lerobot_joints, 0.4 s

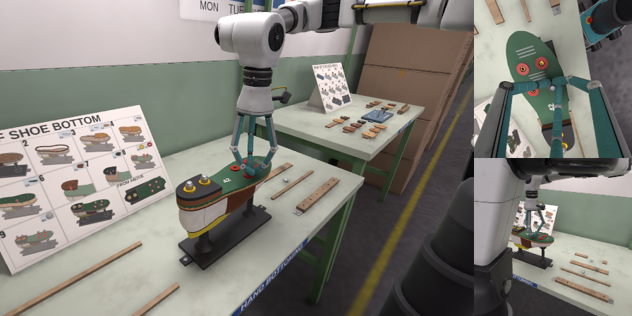R joints 90 23 -102 99 -92 79 139, 440 16 189, 0 0 -100, -45 89 0, 9, tips 0 -12 199, 10 -1 198, 6 9 195. Torso joints 453. Base. Camera 242 495 482, 39 -80 -45, -89 -46 5
{"j1.pos": 90.0, "j2.pos": 23.1, "j3.pos": -101.7, "j4.pos": 98.9, "j5.pos": -92.3, "j6.pos": 78.7, "j7.pos": 139.4, "grip.pos": 5, "thumb_x.pos": 0.0, "thumb_y.pos": -11.6, "thumb_z.pos": 198.9, "index_x.pos": 9.9, "index_y.pos": -1.1, "index_z.pos": 197.6, "middle_x.pos": 5.8, "middle_y.pos": 9.2, "middle_z.pos": 195.0, "t1.pos": 452.8, "forward.pos": 0.0, "left.pos": 0.0, "turn_left.pos": 0.0}

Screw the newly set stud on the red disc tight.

{"j1.pos": 90.0, "j2.pos": 23.1, "j3.pos": -101.6, "j4.pos": 98.9, "j5.pos": -92.4, "j6.pos": 78.5, "j7.pos": 139.0, "grip.pos": 14, "thumb_x.pos": 0.0, "thumb_y.pos": -20.5, "thumb_z.pos": 199.2, "index_x.pos": 15.0, "index_y.pos": 10.0, "index_z.pos": 198.8, "middle_x.pos": -16.7, "middle_y.pos": 12.9, "middle_z.pos": 199.3, "t1.pos": 452.7, "forward.pos": 0.0, "left.pos": -0.1, "turn_left.pos": 0.0}
